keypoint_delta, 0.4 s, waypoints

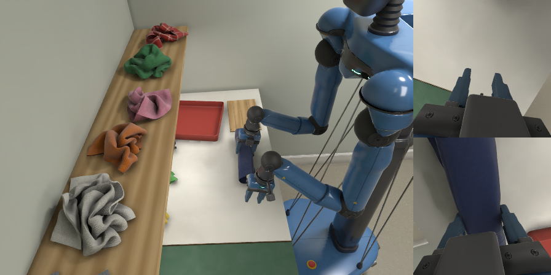R 100 1033 1008, -20 98 0, -98 -20 2, 63. L 106 1008 716, -26 97 0, 97 26 -1, 40. Base. Camera 1855, -5 68 73, 100 8 0

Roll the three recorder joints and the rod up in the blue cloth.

R477502501500498501517507499 L500500500 B500500500
